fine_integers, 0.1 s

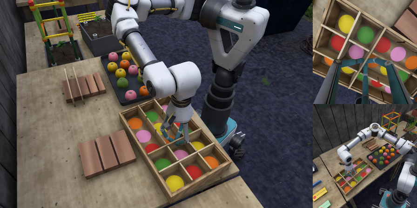R 516 112 53, 2 1 -100, -27 -96 -1, 0, tips 0 -8 197, 4 4 198, -3 4 198. Base. Camera 908 401 736, -50 -50 -71, -71 70 1
51623,11166,5300,-31042,4253,-237,0,0,-769,19741,399,397,19799,-258,399,19821,0,0,0

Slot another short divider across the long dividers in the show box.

51595,11108,4831,-31070,4230,-211,4390,0,1647,18716,-2652,-1510,18052,2830,-1618,17976,-4,21,0
